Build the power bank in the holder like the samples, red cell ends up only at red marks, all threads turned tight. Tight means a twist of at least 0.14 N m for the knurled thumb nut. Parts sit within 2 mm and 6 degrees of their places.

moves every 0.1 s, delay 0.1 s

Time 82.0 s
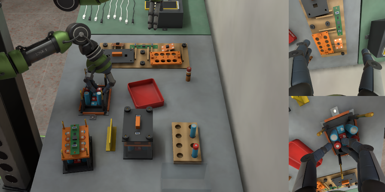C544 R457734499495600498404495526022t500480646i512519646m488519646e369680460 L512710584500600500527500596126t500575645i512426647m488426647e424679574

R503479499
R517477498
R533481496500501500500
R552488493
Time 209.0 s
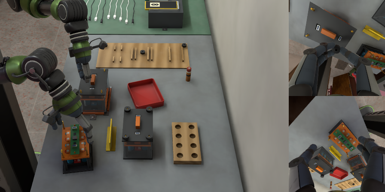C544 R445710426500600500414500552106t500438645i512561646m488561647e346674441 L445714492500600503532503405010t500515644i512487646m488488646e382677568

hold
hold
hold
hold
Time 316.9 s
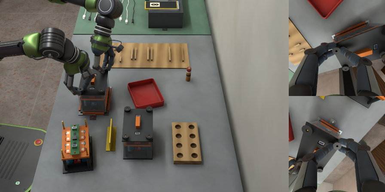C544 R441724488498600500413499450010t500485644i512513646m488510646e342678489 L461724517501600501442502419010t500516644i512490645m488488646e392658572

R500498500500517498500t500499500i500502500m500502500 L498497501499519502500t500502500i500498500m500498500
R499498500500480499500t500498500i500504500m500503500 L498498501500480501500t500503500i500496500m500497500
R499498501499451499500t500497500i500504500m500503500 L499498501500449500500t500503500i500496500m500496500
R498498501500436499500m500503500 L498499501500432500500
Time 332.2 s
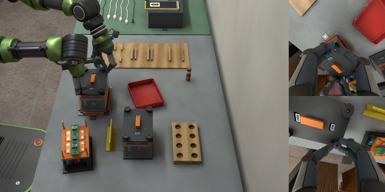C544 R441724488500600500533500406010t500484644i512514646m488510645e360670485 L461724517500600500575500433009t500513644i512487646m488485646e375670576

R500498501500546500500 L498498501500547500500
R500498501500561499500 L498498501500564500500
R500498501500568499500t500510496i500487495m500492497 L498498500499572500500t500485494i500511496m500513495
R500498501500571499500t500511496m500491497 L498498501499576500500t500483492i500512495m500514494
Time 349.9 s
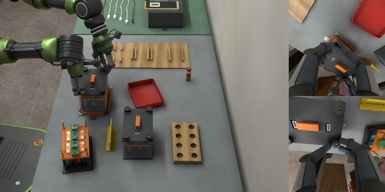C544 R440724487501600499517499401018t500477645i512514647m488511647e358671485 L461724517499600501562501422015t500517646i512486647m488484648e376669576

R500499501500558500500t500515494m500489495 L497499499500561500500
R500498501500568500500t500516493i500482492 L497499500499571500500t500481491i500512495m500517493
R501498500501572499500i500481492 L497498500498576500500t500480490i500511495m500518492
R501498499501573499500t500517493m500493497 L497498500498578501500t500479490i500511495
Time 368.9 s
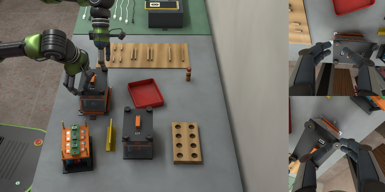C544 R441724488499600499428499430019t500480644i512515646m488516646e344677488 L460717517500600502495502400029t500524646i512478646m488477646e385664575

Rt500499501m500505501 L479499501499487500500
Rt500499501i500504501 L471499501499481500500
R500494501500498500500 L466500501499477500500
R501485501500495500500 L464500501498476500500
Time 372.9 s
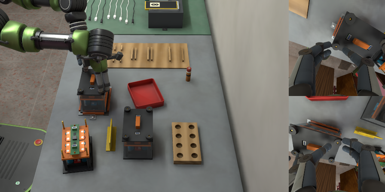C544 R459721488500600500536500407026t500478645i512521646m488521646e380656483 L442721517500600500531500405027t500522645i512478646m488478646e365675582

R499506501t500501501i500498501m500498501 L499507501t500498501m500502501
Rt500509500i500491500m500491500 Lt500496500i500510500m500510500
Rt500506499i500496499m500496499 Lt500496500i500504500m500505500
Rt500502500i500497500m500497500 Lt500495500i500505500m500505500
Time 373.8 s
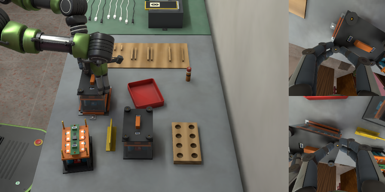C544 R460724488500600500535500406012t500485645i512514646m488514646e380655483 L442724517500600500531500405013t500515645i512484647m488485647e365675582

R498499500500508500500 L499499500500508499500t500480490i500518493m500518493
R499499500500515500500 L498498500500515500500i500517493
R499498500500521500500 L499498500500520500500
R499498500500524500500 L499498500500522500500
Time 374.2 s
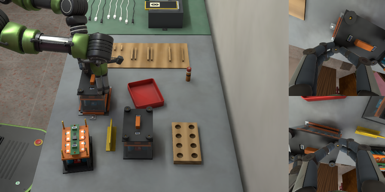C544 R460724488500600500532500405011t500486644i512513646m488514646e379657483 L442724517500600500527500404011t500514644i512486646m488487646e365675582

R499499500500525500500 L499498500499523500500
R498499501500525500500 L498498500499524500500
R498499501500525500500 L498498501499525500500
R498498501500526500500m500481492 L498498501500525500500
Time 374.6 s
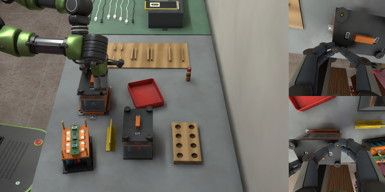C544 R460724488500600500507500400011t500486644i512512646m488515646e375660483 L442724517500600500503500400009t500514644i512487646m488488646e368674581

R498499501501526499500 L499498500500525500500
R498499501501526499500 L499498500500525500500m500513494
R498499501501525499500 L499498500500525500500
R498499501500524500500 L499498500499523500500
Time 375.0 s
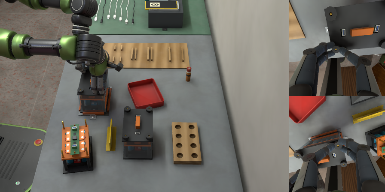C544 R460724488500600500476500403009t500487644i512512645m488514646e370664484 L442724517500600500473500404009t500514644i512486646m488489646e372672579

R498499501500518500500 L499498500499517500500
Li500519492
Rt500517493
L499498500500502500500
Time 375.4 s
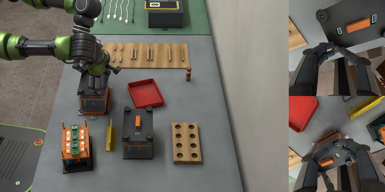C544 R460724488501600500457500410009t500487643i512512645m488514646e366667485 L441724517500600500456500410009t500514644i512486646m488489646e375671578

hold
hold
hold
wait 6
R498499501500506500500 Lt500482492
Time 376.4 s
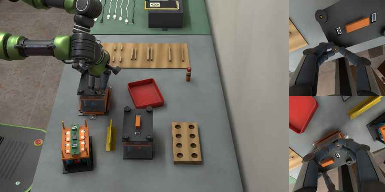C544 R460724488501600500455500411009t500487644i512512645m488515646e366667485 L441724517500600500453500411009t500514644i512486646m488489646e375670578

R498499501500512500500
R498499501500517500500
R498499501500519500500t500517492i500488495m500481491
R498499501500519500500
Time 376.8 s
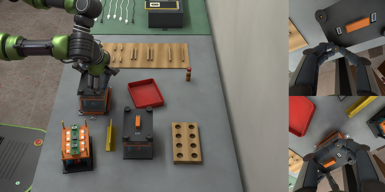C544 R460724488501600500445500417009t500487644i512511645m488515646e364668485 L441724517500600500453500411009t500514644i512486646m488489646e375670578

R498499502500518500500
R498499502500514500500
hold
hold
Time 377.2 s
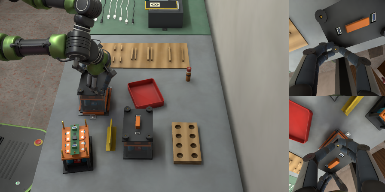C544 R460724488501600500432501427009t500487644i512511645m488515646e362669486 L441724517500600500453500411009t500514644i512486646m488489646e375670578

R497499502
Li500520491
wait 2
Lt500491496i500510496m500507497
Lt500499500i500501500m500501500
Lt500502500i500499500m500498500
Lt500503500i500498500m500497500
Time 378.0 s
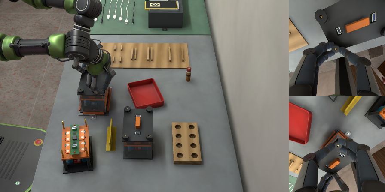C544 R460724488501600500429501429009t500487644i512511645m488515646e361670486 L441724517500600500453500411010t500514644i512485647m488489646e375670578

L500499500t500504500i500497500m500496500
Lt500506500i500495499m500492500
Lt500505501i500495499m500491500
Ri500489495m500480490 Lt500504501i500497500m500491500
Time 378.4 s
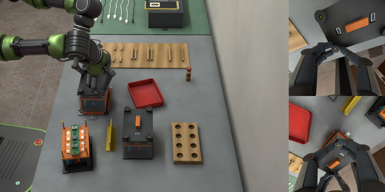C544 R460724487501600500429501429009t500487644i512511645m488515646e361670486 L441724517500600500453500412019t500518644i512481647m488484646e375670578

Lm500495500
Lm500499500
Lm500501500
Lt500501500m500502500
L500496501500498500500
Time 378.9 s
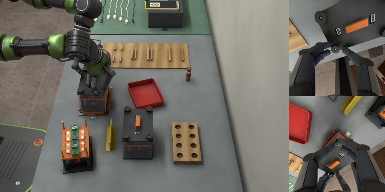C544 R460724488501600500429501429009t500487644i512511645m488514646e361670486 L442724517500600500453500412027t500522645i512478647m488477646e375670578

L502489501500495500500
L506485502500489500500
L510486502500483500500
Rt500509497i500495498m500489496 L514490502500477500500t500501500i500499500m500499500
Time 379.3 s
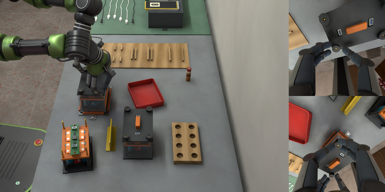C544 R460724488501600500429501429009t500487644i512511645m488514646e361670486 L443721517500600500459500409028t500523645i512478647m488478646e375670578

Rt500499500i500499500m500499500 L518493501500472500500
Rt500498500i500502500m500501500 L520494501500468499500
Rt500498500i500503500m500502500 L522494501500466499500
R496495502500499500500t500497500i500504500m500503500 L522494501500465499500
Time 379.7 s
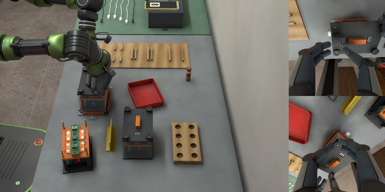C544 R460724487501600500429501429012t500484644i512512646m488516647e361670486 L448719517500600500484500401029t500524645i512477647m488477646e376670578

R494488502500496500500t500495500i500507500m500505500 L522494501499466499500
R490485502500491500500t500494501i500508501 L521495501499468499500
R486486501499484500500i500508501 L518496501500472499500
R480490501499477500500t500497501i500505501m500503500 L515496501500476500500
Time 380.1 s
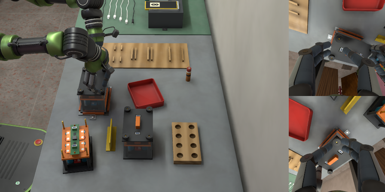C544 R458721488501600500433501426024t500479645i512519646m488521647e360670486 L456718517500600500525500403029t500524645i512477647m488477646e376670578

R475493501500472500500t500498500i500502500 L512497500500481500500
R471494501500469501500m500501500 L508497500500486500500
R470494501500467501500t500499500 L504498500500492499500
R472494501500468500500
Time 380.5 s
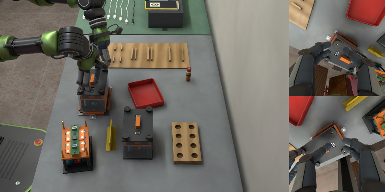C544 R451719488501600500458500409029t500477645i512523646m488523647e358671486 L460717517500600500545500410029t500524645i512477647m488477646e378669577

R475495501500471500500
R478496502500476500500
R482497501500481501500
R487498501500486501500
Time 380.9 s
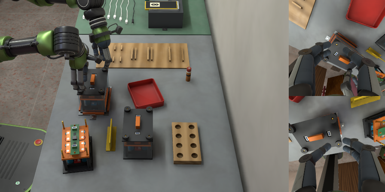C544 R443717489501600500488500401029t500476645i512523646m488523647e356672486 L460717517500600500546500411029t500524645i512477647m488477646e377669577

R492498501
hold
hold
hold
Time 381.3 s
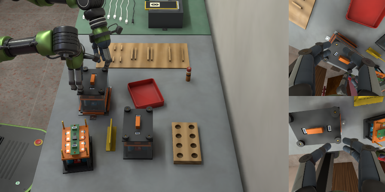C544 R441717489501600500497500400029t500476645i512523646m488523647e355673486 L460717517500600500546500411029t500524645i512477647m488477646e377669577

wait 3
R500502500500504500500 L500503500500505500500
R501506499500508500500 L500507500500508501500i500501500
R500511499t500501500i500499500m500499500 L500511500500508501500t500496499i500504499m500502500
R500513500500505500500i500499500 L500513500t500499500i500502500m500501500
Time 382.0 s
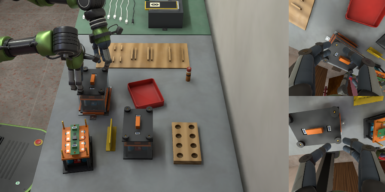C544 R441717489500600500495500400029t500476645i512523646m488523647e355673486 L460717517500600500544500410029t500524645i512477647m488477646e378669577

R499513500t500504499i500497499m500497499 L500513500t500497499i500503499m500502499
R499512501t500500501i500501500m500499500 L499512500t500500501i500500501m500501500
R499509501t500503499i500498499m500497499 L499509501t500498500i500502500m500502500
R499506501t500499500i500501500m500501500 L499507501t500495499i500504499m500504500
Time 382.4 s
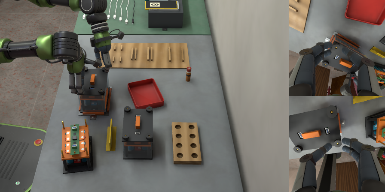C544 R441722488500600500490500401025t500479645i512521646m488521646e354673486 L461722517499600500539500408025t500521645i512480646m488479646e379668576

Ri500499500m500500501 Lt500500501i500499500m500500501
Ri500500501m500501501 Lt500502501i500499500
Lt500503501
Rt500503501i500497501m500496500 Lt500496500i500504500m500504500
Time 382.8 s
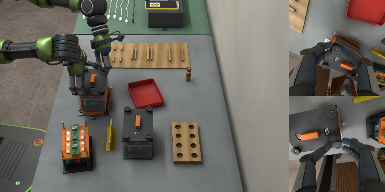C544 R441724488500600500490500401026t500478645i512521646m488521647e354673486 L461724517500600500539500408024t500521646i512480646m488480647e379668576

Rt500510500i500490500m500494499 Lt500494500m500506500
Ri500495500m500494500 Li500505500
Rt500505500i500494500m500495500 Lt500495500i500505500m500506500
Rt500499500i500499499m500495500 Lt500499499i500505500m500501499
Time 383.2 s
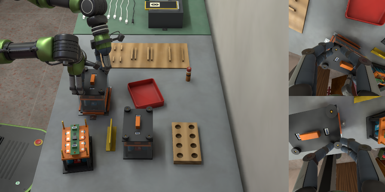C544 R441724488500600500490500401015t500484646i512516647m488516647e354673486 L461724517500600500539500408015t500517646i512484646m488484647e379668576

Rt500505498i500495498m500497499 Lt500495498i500502499m500504498
R499500500t500513494i500489496m500491496 Lt500487495i500507497m500510496
Rt500521490i500484494m500486494 Lt500481492i500511495m500515495
R499499501500501500500t500522489i500483493m500485493 L499499500500501500500t500484493i500510496m500512496
R499499500500507500500m500485493 L498499501500508499500t500484492i500511495m500513495
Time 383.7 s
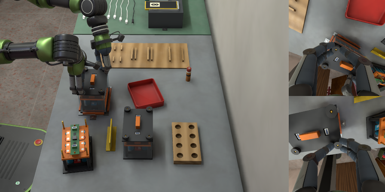C544 R441724488500600500490500401012t500485645i512514646m488515646e354673486 L461724517500600500539500408012t500515645i512486646m488485646e379668576

R499499500500515500500 L498499501500516499500t500482492i500513495m500515494
R499499500500521500500 L498499501500522500500t500480490i500515494m500516493
R499499500500523500500m500484493 L498498501500526500500t500479490m500517493
R499498500500524500500 L498498501500527500500
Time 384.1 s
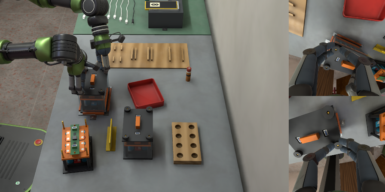C544 R441724488500600500481500402011t500486644i512513646m488515646e352674486 L461724517500600500530500405011t500514645i512486646m488486646e380667576

R499498500500524500500 L498498501499527500500i500516493
R498498501500520500500 L498499501499522500500
R498499501500515499500i500487495m500483493 L498498501499517500500
R498499501500511499500 L499499501500513500500
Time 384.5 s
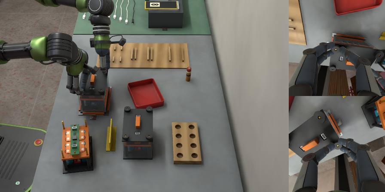C544 R442724488499600500455500411010t500486644i512512646m488515646e348675487 L461724517500600500500500400010t500514645i512487646m488486646e384665575

R498499501500510500500 L499498501500510500500
R498499501500509500500 L499498501500509500500
R498499501500509500500 L499498501500510500500
R498499501500513500500 L499498501500515500500
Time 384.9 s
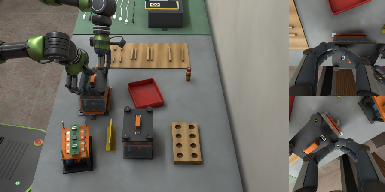C544 R442724488500600500446500416010t500487644i512512646m488515646e347676487 L460724517500600500488500401009t500514645i512487646m488487646e386664575

R498499501500518500500 L499498501500520500500
R498499501500522500500 L499498501500524500500
R498499501500523500500 L499498501499524500500m500513494
R498499501500518500500 L500498501499518500500
